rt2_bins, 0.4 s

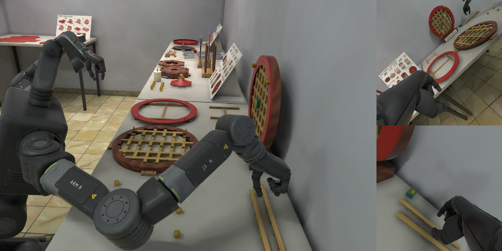R 631 -527 83, 4 -2 -100, 91 -41 5, 17, tips 15 24 124, 15 69 125, 6 43 74, -10 41 66, -21 39 59. L 399 474 154, 13 -11 -99, -76 63 -17, 15, tips 15 -26 124, 15 -69 125, 6 -43 74, -10 -40 66, -22 -39 59. Base. Camera 152 -955 547, 43 80 -42, 89 -46 4

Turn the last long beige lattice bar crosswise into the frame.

0 134 118 104 128 128 116 210 128 128 128 128 128 128 128 128 128 128 128 128 128 128 128 128 128 128 128 128 128 214 128 128 128 128 128 128 128 128 128 128 128 128 128 128 128 128 128 128
